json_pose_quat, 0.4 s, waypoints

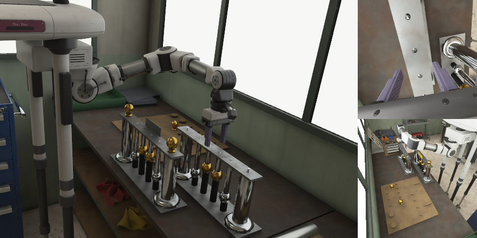R 548 -437 1058, 0 0 -100, -100 5 0, 59. Base. Camera -270 -1229 1563, 59 72 -36, 79 -60 9
{"arm": {"position": [0.548, -0.437, 1.058], "rotation": [0.001, 0.689, -0.725, 0.000], "gripper": 0.059}, "base": [0.000, 0.000, 0.000]}

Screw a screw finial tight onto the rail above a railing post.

{"arm": {"position": [0.582, -0.363, 1.085], "rotation": [0.002, 0.777, -0.630, 0.001]}}
